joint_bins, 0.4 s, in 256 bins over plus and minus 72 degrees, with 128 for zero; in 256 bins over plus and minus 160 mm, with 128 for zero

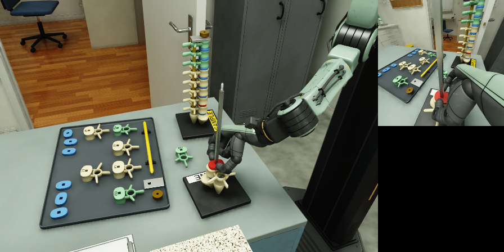R joints -31 -7 90 -44 -77 141, 505 70 101, 57 11 -82, 3 -99 -12, 12, tips 23 33 129, 23 77 131, 8 53 81, -13 50 72. Torso joints 842. Base. Camera 766 610 686, -26 -75 -60, -95 32 0

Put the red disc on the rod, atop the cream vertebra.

128 128 128 128 128 128 36 128 126 128 128 131 128 128 128 127 128 128 127 128 128 128 128
